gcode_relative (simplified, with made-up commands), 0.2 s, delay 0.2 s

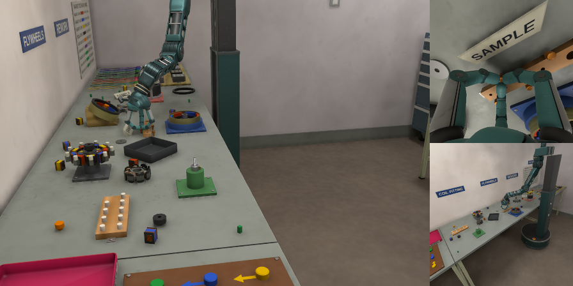R 322 437 796, 0 0 -100, -91 -41 0, 6, tips 0 -12 136, 10 6 136, -10 6 136. Base. Camera 301 2089 1321, -16 -93 -34, -98 18 -2

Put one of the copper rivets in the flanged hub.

G91 G1 X-18.2 Y-2.2 Z28.9 A0.4 B-0.3 C2.5 S0.0
